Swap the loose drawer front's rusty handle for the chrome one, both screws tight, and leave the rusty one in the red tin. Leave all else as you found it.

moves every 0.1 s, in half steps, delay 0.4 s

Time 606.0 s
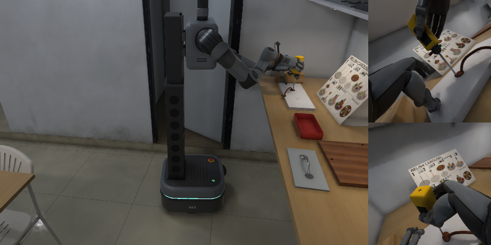C529 R682633670571553546558493419036t523519624i526572625m506570624r485569621e586626596 L686663692551576460441565548069t517497621i527411625m506411625r487460566e568621750

R502492499501496502500
R502486499500496500500 Lt499510499
R500482500
R500482500 Lt498510498
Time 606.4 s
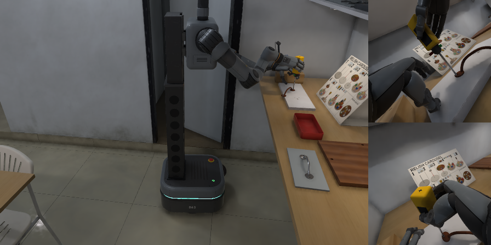C529 R682633670571554546558494419036t522519624i526571625m506570624r485569621e587626596 L686663692550577460441564548070t517497621i527411625m506411625r487460566e568621750

R500488500 Lt498510498
Lt498511498
Rt502530492r500495499 Lt498510499
Lt498512499
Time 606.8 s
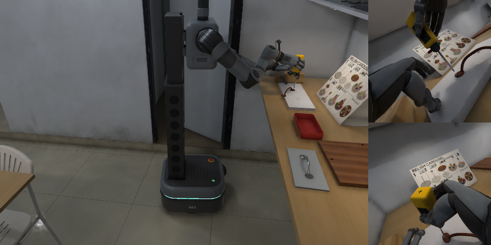C529 R682629670569554548560494420036t520518624i526571625m506571624r485570621e587625595 L686663692550577460441564548070t517497621i527411625m506411625r487460566e568621750

R501498502 Lt498510499
R501488502 L499500503t498512499
R501474497 L499484503499498503500t499509499
R500458481501498502500 L497462497493496505500t499511498
R500450458501494502500e507496459 L493444488488494507500t500500501
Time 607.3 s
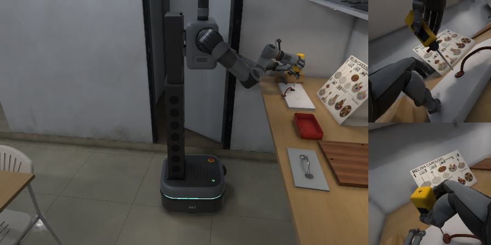C529 R682629670570554548560494420036t521518624i526571625m506570624r485569621e587625595 L686663691550576460441564548071t517498621i527411625m506411625r487460566e568621750

R499458426501492502500e497502433 L487440477476486515500t501492503
R500474404503492501500e483510419 L482446468465480521500t501490503
R501484402503492501500e475510420 L480452463460476525500t501490502
R501488415503492501500e477506430 L480454463456476526500
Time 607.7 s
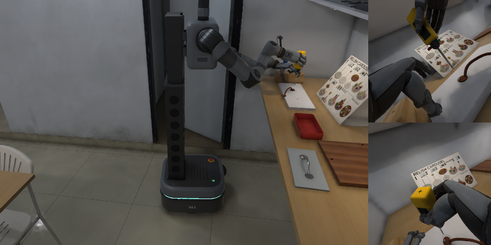C529 R683622668568554549561495421036t521518624i526571625m506570624r485569621e588625594 L686658691549577458438564545081t515508620i527411625m506411625r487460566e567619752

R500490441503494501500 L479452465456476526500
R499494467t503530492m500491497 L478454468458476526500e477532485
R499496485 L480454467458476526500e481534477
L480454467456476526500
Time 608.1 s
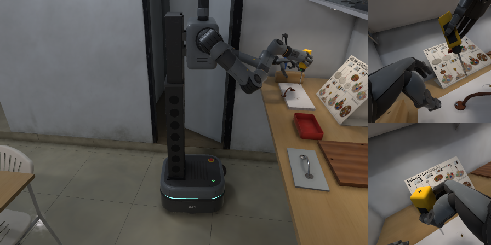C529 R683617648565555553565497424036t521518624i526571625m506570624r485569621e585626578 L682646684544572446422561518070t516498623i527411625m506411625r487460566e564619754

L479454465456476526500
L478454463459476528500
L479456461459476528500
L482460457460478525500
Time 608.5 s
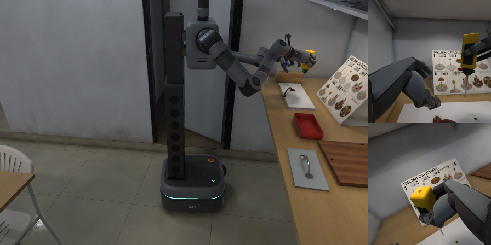C529 R683617642563554555567498426036t522518624i526571625m506570624r485569621e582626570 L676634675541558430411541481069t517496623i527411625m506411625r487460566e558629748

R498498501500498500500 L497476444467482520500
L510492435476486515500e523528422
L516506445488492509500
L513508466
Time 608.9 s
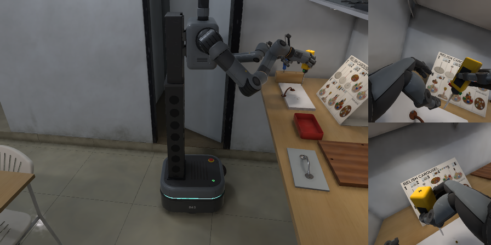C529 R683617642563554555567498426036t522518624i526571625m506570624r485569621e582626571 L672624666544543421411512456069t517496623i527411625m506411625r487460566e556639736

L506504487
L501500497
hold
hold
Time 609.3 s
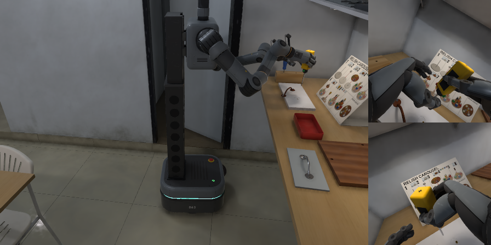C529 R683617642563554556567498426036t522518624i526571625m506570624r485569621e582626570 L675624655547538420414500450069t517496623i527411625m506411625r487460566e559642724

hold
hold
hold
R499498498
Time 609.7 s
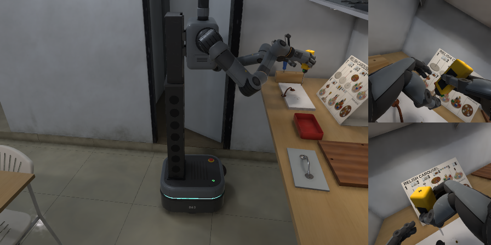C529 R683617642563554556567498426036t522518624i526571625m506570624r485569621e582626570 L675624655547538420414500450069t517496623i527411625m506411625r487460566e560643722

hold
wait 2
L504508494
L512516485
L520526472
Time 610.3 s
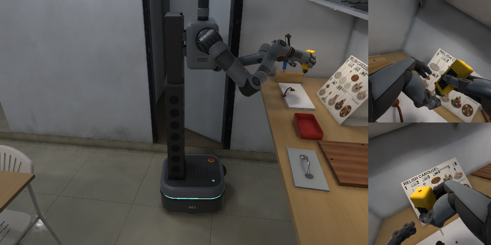C529 R683617642563554556567498426036t522518624i526571625m506570624r485569621e582626570 L675624655547538420414500450069t517496623i527411625m506411625r487460566e560643722

L525532463
L518528466
L503518473
R496496501 L489508481
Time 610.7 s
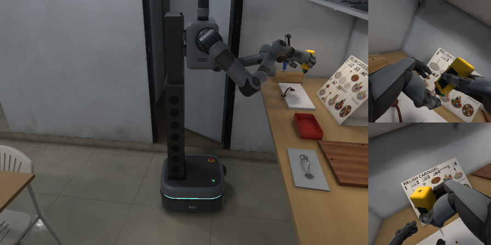C529 R683617642563555556567498426036t522518624i526571625m506570624r485569621e582626570 L677627652547538420414500450069t517496623i527411625m506411625r487460566e561643719

L480502486
L480498486
L483498487
L488498491i500503500
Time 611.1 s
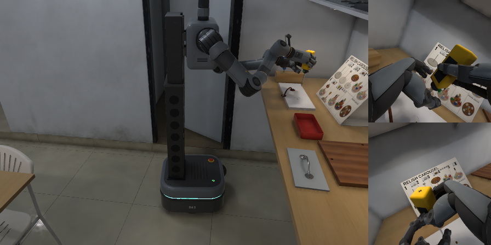C529 R683617641563555556567498426036t522518624i526571625m506570624r485569621e582626570 L680632646547538420413500450069t517496623i527411625m506411625r487460566e562644713

Li500505500
hold
hold
Li500503501
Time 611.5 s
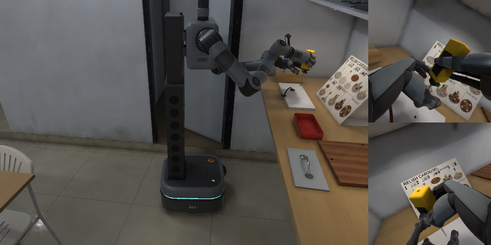C529 R683616641563555555567498426036t522518624i526571625m506570624r485568621e582626570 L677632643547538420414500450071t517496623i528407624m506411625r487460566e560645712

hold
hold
hold
L508500505e508496510
L514498516i500503500
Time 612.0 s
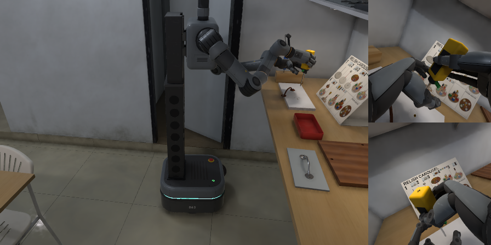C529 R683617641563555556567498426036t522518624i526571625m506570624r485569621e582626570 L676632643547538420414500450069t517496623i527411625m506411625r487460566e560645712

L507492531i500501500
L492484548i500499500
L475478566503502497500i500498500
L467476580512506491500e472482587
L482496574524514485500
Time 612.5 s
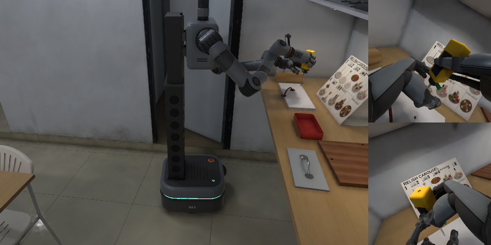C529 R683617641563555556567498426036t522518624i526571625m506570624r485569621e582626570 L678632644547538420414500450068t517496623i527413625m506411625r487460566e561645713

L503520561537522478500
L516532550542524474500
R500500500 L519534542541524472500
R500500511500502500500 L519534540541524472500
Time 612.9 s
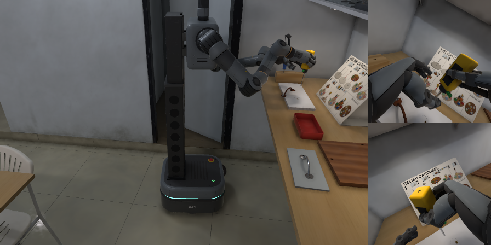C529 R683616642563554556567498426036t522518624i526571625m506570624r485569621e582626570 L673628660546541421412507453068t517496623i527412625m506411625r487460566e556641731

R498500530500504500500 L518534543541524472500
R498502558500508500500 L516534545542524474500
R498506582500510500500e526490567 L516534543542524474500
R499508598500512500500e529484581 L518534543541524472500
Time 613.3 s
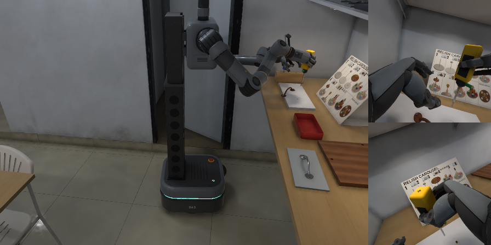C529 R683617642563555556567498426036t522518624i526571625m506570624r485569621e582627570 L676634669542554427410533472068t517496623i527411625m506411625r487460566e558633742

R499512598500512500500e524482589 L517536541541524472500
R496528578500508500500 L516536539542522474500
R497542550500504500500 L514536540540522475500
R499542520500502500500m500492498r500495498 L512538532533520480500
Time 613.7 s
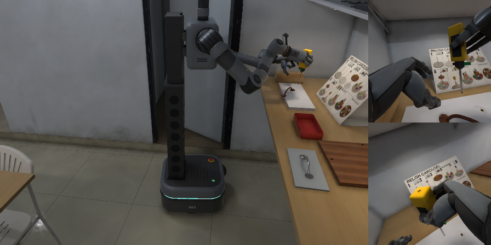C529 R683618653565554552564498423036t522518624i526571625m506570624r485569621e586626580 L680642679542567439416555503068t517496623i527411625m506411625r487460566e561624751

R499530503 L510540522526514484500
R497516499 L504544511516508490500
R497504499 L499546504
L498538501
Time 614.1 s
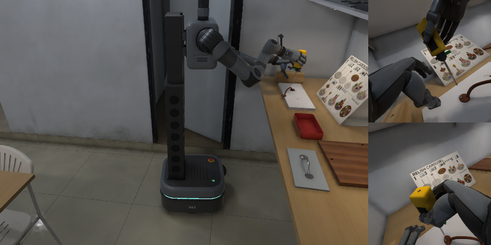C529 R683625671569555548558497419036t522518624i526571625m506570624r485569621e588624596 L684652690548575455434565538068t517496623i527411625m506411625r487460566e566618754

L500526500
L500518500
Rr500496499 L500520500
L501518497
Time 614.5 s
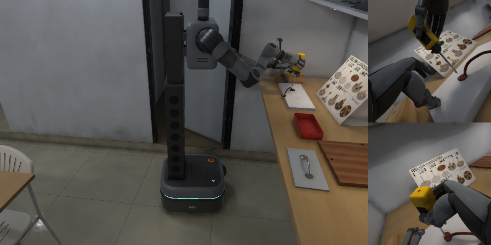C529 R683629671569555548558497419036t522518624i526571625m506570624r486568621e587625596 L686661692550577460440564548068t517496623i527411625m506411625r487460566e567620751

Lt500506501
R504502501 L503516497t500507501
R504500499 Lt500509500
Lt500511499
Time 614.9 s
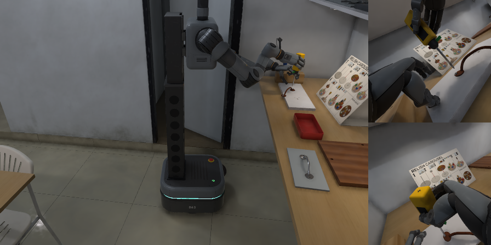C529 R682628671569554548558497419036t522518624i526571625m506570624r486568621e587625596 L685663693550577460440564548064t517491623i527411625m506411625r487460566e567622749

Lt500513499
R504502501 Lt500514499
R506502500 Lt500514499
R505502502 Lt500515499
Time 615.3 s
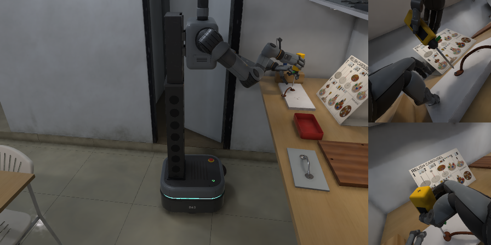C529 R682628671569554548558497419036t522518624i526571625m506570624r485568621e587625596 L685664693550577460440564548061t517489624i527411625m506411625r487460566e567622750

Lt500516499
Lt500517498
Lt500517498
R502502499 L500516500t500518498
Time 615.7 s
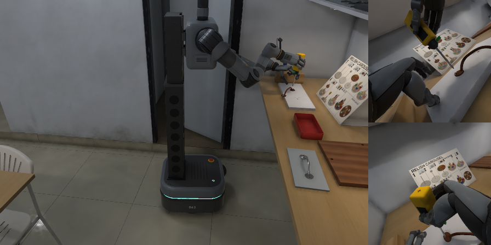C529 R683628671569554548558497419036t522518624i526571625m506570624r485568621e587625596 L685664692550577460440564548063t517490624i527411625m506411625r487460566e567622749

R501508497501500496500 L500514500t500518498
R501514496500502494500 L500512500
R499518496500502494500 Lt500518497
R500516500500500494500
R501516502e500500494 Lt501517497
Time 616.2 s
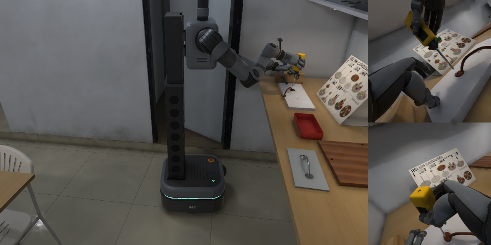C529 R683629671569554548558497419036t522518624i526571625m506570624r485568621e587625596 L686663692550577460440564548065t517493624i527411625m506411625r487460566e568622749

R501514502e501500496
R502516499e499502498 Lt501516497
R502520499t500531491r500496499 Lt501515497
R502522499 Lt501514497
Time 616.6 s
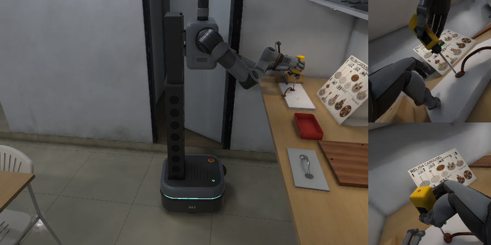C529 R683632670572551547557494418036t522518624i526571625m506570624r486568621e586626595 L686663692550576460440564548068t516495624i527411625m506411625r487460566e568622749

R503524501 Lt501512497
R504524501 Lt502511497
Rt498530492m500492497 Lt501512498
Rt497530492m500493498 Lt501513498
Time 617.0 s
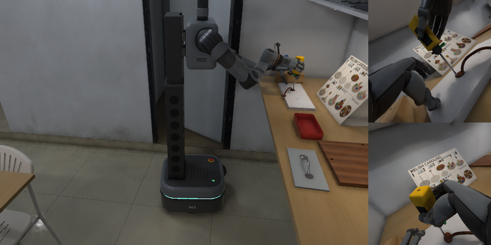C529 R682633670573549548558494418036t523518624i526571625m506570624r486568621e586626594 L686663692551576460441565548068t517496623i527411625m506411625r487460566e568622749

R504520499
R504516501
R506510500 Lt501513499
R506504500 Lt501511499
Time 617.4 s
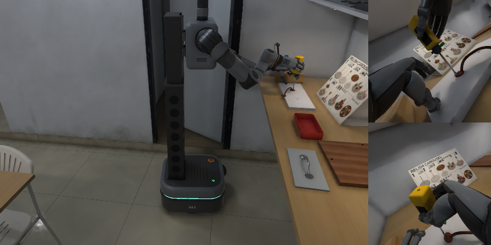C529 R682633670573549548558493419035t524519624i526571625m506570624r486568621e586627594 L685663692551576460441565548068t517496621i527411625m506411625r487460566e568622749

R504498499 Lt500513498
R502494499501504502500
R503488501 Lt499513498
R503480501 Lt499511499
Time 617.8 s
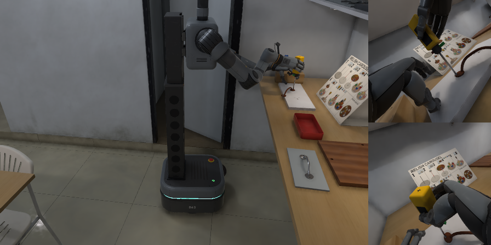C529 R682633670572550547558494419036t522518624i526571625m506570624r486568621e586626595 L686663692550576460440565548069t518497622i527411625m506411625r487460566e567622749

R500484500 Lt499513499
R500492500t502531491 Lt499511499
R501498502 Lt498512498
hold
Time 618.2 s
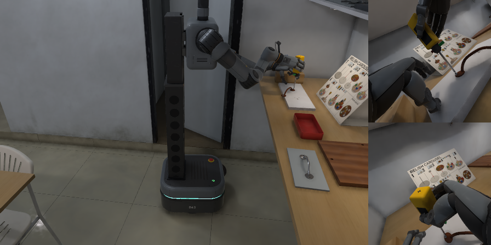C529 R683631670573550546556495417036t520518624i526571625m506571624r485569621e586626596 L686663692550577460440564548070t518497621i527411625m506411625r487460566e567622749

hold
Rt503531491 Lt499511499
Lt498513498
R501500502 Lt498510499
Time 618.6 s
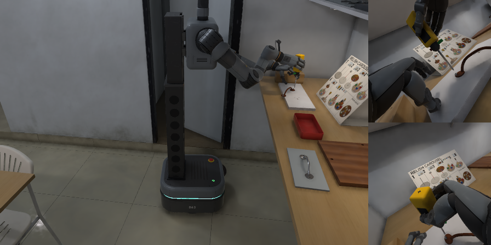C529 R683629670573550546556495417036t520518624i526571625m506571624r485570621e587626596 L686663692550577460440564548070t517497621i527411625m506411625r487460566e568622749

Lt498510498
Rt504531491m500492497 L499514503t498512498
hold
R500500500
Lt499511499
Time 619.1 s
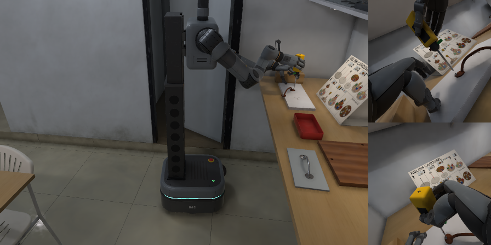C529 R683629670573550546556495417036t521518624i526571625m506570624r485569621e587626596 L686663692550577460440564548070t517497621i527411625m506411625r487460566e568622749

R500504500501498502500 Lt498513499
R501510502501498504500 Lt499510499
R503514501 Lt499512498
R503516501501498502500
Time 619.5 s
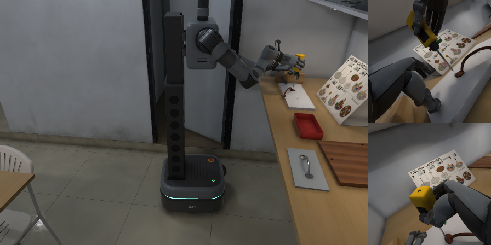C529 R682629670573550546556495417036t523518624i526571625m506570624r486568621e587626596 L686663692550577460440564548070t517497621i527411625m506411625r487460566e567622749

R501518502
R500518500e501500496 Lt498513499
R502522499 Lt499511499
R503526501 Lt499513499
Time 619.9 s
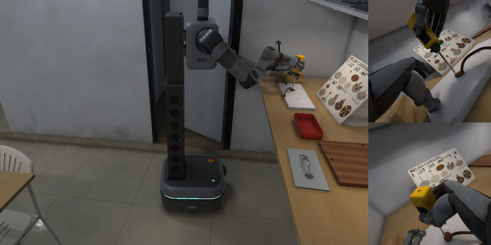C529 R682632670571551548557496418036t523518624i526571625m506570624r486568621e586627595 L686663692550577460440564548069t517497621i527411625m506411625r487460566e567622749

Lt499510498
R503512501 Lt499512498
hold
Lt499513498
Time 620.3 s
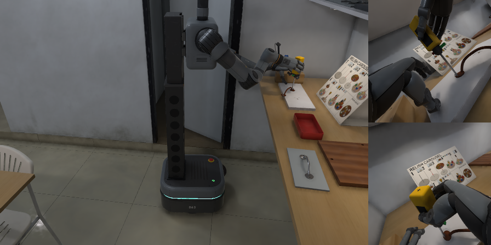C529 R682634670572551548558496418035t524519624i526571625m506570624r486568621e586627595 L686663692550576460440564548070t516497621i527411625m506411625r487460566e568622749

Lt499511499
Lt499513498
R503510501 Lt500511499
Lt500511498
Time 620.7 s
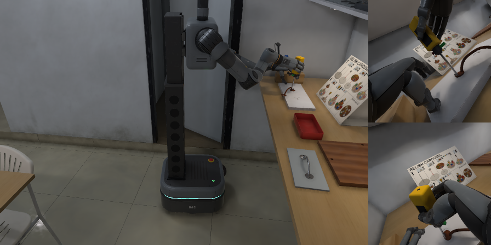C529 R682634670571551548558496419035t525519624i526572625m506570624r486567620e586627595 L685663692550576460440564548069t516497621i527411625m506411625r487460566e567622749

Rt499530491m500493498 Lt499513498
Lt499513498
Lt499511499
Lt499513499
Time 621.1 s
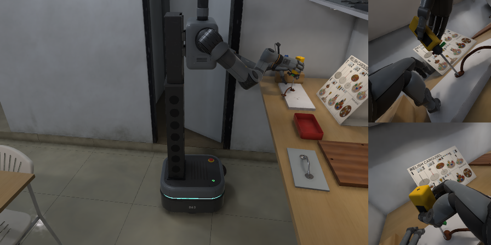C529 R682634670571551548558496419035t525519624i526572625m506570624r486567620e586627595 L685663692550576460440564548069t517497621i527411625m506411625r487460566e567622749

Lt499511499
Rt498530491 Lt499512498
hold
R504508501
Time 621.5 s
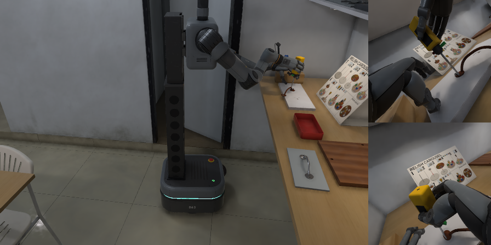C529 R682634670571551548558496419035t525519624i526572625m506570624r486567620e586627595 L685663692550576460440564548069t517497621i527411625m506411625r487460566e567622749

R503504501 Lt499513498
R503498501 Lt499511499
R503494501 Lt499513499
R503492501 Lt499511499
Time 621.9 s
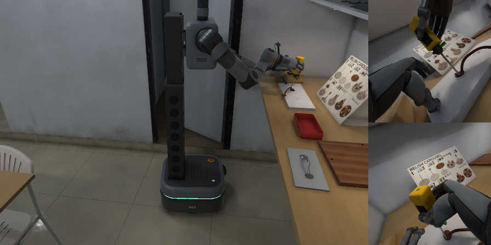C529 R682634670571551548558496419035t524519624i526572625m506570624r486567620e586627595 L685663692550576460440564548069t517497621i527411625m506411625r487460566e567622749

Lt499512498
hold
hold
Lt499511499
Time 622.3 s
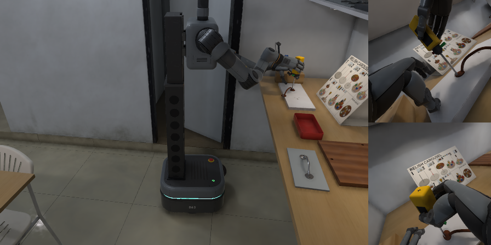C529 R682633670571552548558496418036t523519624i526571625m506570624r485568621e586626595 L686663692550577460440564548070t517497622i527411625m506411625r487460566e567622750

R500496500 Lt499513498
R500488500 Lt499511499
R504484499 Lt498513498
R510486498
R510490498
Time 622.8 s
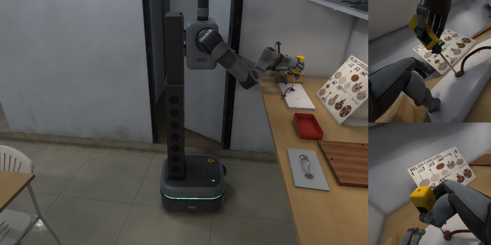C529 R682632670571551548558496418036t522519624i526571625m506570624r485569621e586626595 L686663692550577460440564548069t517497621i527411625m506411625r487460566e567622750

R506494500
Lt499510499
Lt499513498
Lt499510499
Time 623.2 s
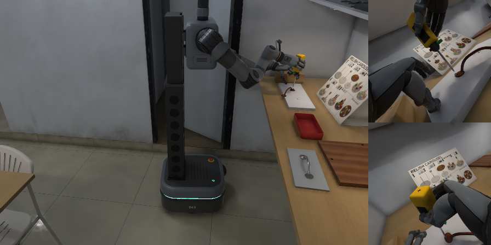C529 R683630670571551548558496418036t522519624i526571625m506570624r485569621e587626595 L686663692550577460440564548070t517497621i527411625m506411625r487460566e567622749

R501502502 Lt498512498
R499506503499500498500 Lt499510499
R497508503497500497500t502530491 Lt498512498
R496510501496500495500 Lt499511499
R496510501 Lt498512498
R498512501
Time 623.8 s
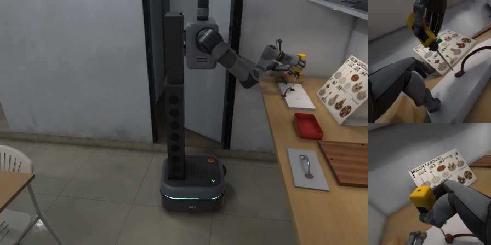C529 R683629670571551548558496418036t522519624i526571625m506570624r485569621e587625595 L686663692550577460440564548070t517497621i527411625m506411625r487460566e567622749

R501512502
R503512501500500500500 Lt499513499
R503510501 Lt499510499
R502512499 Lt499513499
